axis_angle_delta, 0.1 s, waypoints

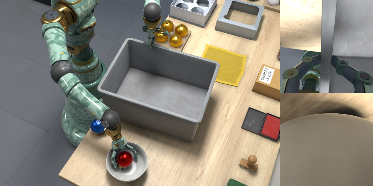R 554 -501 932, 53 -36 -77, 57 82 0, 71, tips 0 -41 96, 0 41 97. L 437 -57 1079, 0 0 -100, 8 -100 0, 6, tips 0 9 96, 0 -8 96. Camera 834 -908 2036, -28 52 -81, 89 46 -1

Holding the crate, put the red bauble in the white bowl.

right position: 0.0 0.0 0.0; rotation: 0.38 0.89 -0.25 0.5; gripper: 7.1; thumb: 0.0 -0.1 0.0; index: 0.0 0.0 0.0
left position: -0.1 0.0 0.1; rotation: -0.79 -0.48 0.38 0.2; gripper: 0.0; thumb: 0.0 -2.8 -2.1; index: 0.0 3.7 -4.4
